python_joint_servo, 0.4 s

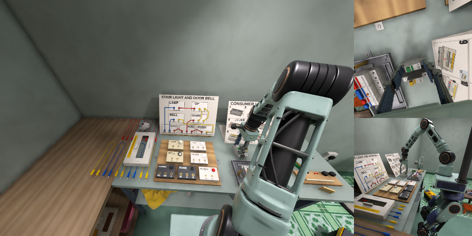R joints 29 39 1 101 -1 40 -118, 478 -237 61, 1 0 -100, 100 2 1, 61. Torso joints 351. Base. Camera 5 139 696, 76 4 -65, 5 -100 0
arm.servo_j([0.503, 0.676, 0.020, 1.761, -0.018, 0.699, -2.060])
arm.gripper.move(0.061)
torso.move(0.351)
base.move(0.000, 0.000, 0.000)

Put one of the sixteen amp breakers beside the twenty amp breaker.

arm.servo_j([0.503, 0.678, 0.020, 1.759, -0.019, 0.698, -2.060])
arm.gripper.move(0.033)
